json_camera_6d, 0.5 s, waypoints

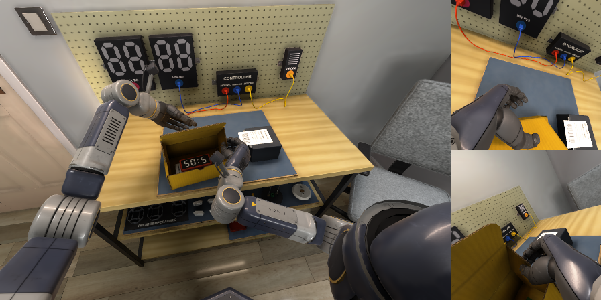R -1 -20 616, -46 -38 80, 84 -48 26, 0, tips 15 43 123, 21 59 124, 4 56 125, -13 54 122, -27 56 109. L -120 -98 655, 84 38 38, 31 23 -92, 66, tips 15 -6 124, 21 -87 125, 4 -87 125, -12 -88 121, -27 -90 109. Base. Head -20 46. Camera 554, 0 -70 -72
{"right": {"position": [-0.001, -0.020, 0.616], "rotation": [-0.281, -0.790, -0.545, 0.840, -0.477, 0.258], "gripper": 0.000, "thumb": [0.015, 0.043, 0.123], "index": [0.021, 0.059, 0.124], "middle": [0.004, 0.056, 0.125], "ring": [-0.013, 0.054, 0.122], "little": [-0.027, 0.056, 0.109]}, "left": {"position": [-0.120, -0.098, 0.655], "rotation": [0.438, -0.896, -0.072, 0.315, 0.228, -0.922], "gripper": 0.066, "thumb": [0.015, -0.006, 0.124], "index": [0.021, -0.087, 0.125], "middle": [0.004, -0.087, 0.125], "ring": [-0.012, -0.088, 0.121], "little": [-0.027, -0.090, 0.109]}, "base": [0.000, 0.000, 0.000], "head": [-0.345, 0.797]}

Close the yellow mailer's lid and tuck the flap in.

{"right": {"position": [-0.001, -0.019, 0.618], "rotation": [-0.284, -0.792, -0.541, 0.839, -0.479, 0.260], "gripper": 0.000, "thumb": [0.015, 0.052, 0.120], "index": [0.021, 0.052, 0.122], "middle": [0.004, 0.051, 0.123], "ring": [-0.013, 0.054, 0.122], "little": [-0.027, 0.056, 0.109]}, "left": {"position": [-0.110, -0.087, 0.664], "rotation": [0.459, -0.886, -0.066, 0.248, 0.200, -0.948], "gripper": 0.066, "thumb": [0.015, -0.006, 0.124], "index": [0.021, -0.087, 0.125], "middle": [0.004, -0.087, 0.125], "ring": [-0.013, -0.087, 0.122], "little": [-0.027, -0.089, 0.109]}, "base": [0.000, 0.000, 0.000], "head": [-0.344, 0.797]}
